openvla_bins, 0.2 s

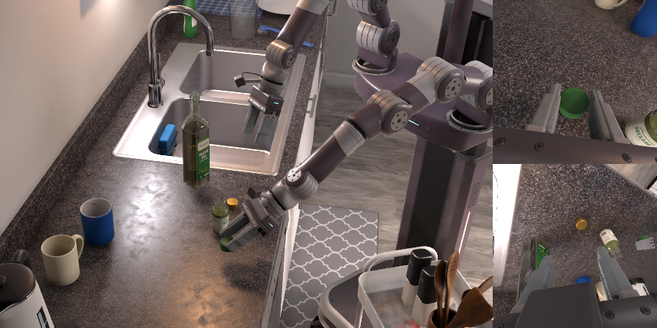R 21 -79 1861, -31 90 30, 45 41 -79, 59. L -41 185 1697, -77 62 11, -33 -55 77, 38. Camera 1189, 2 -82 -57

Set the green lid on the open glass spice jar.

128 128 128 128 128 128 159 137 87 132 126 141 136 76
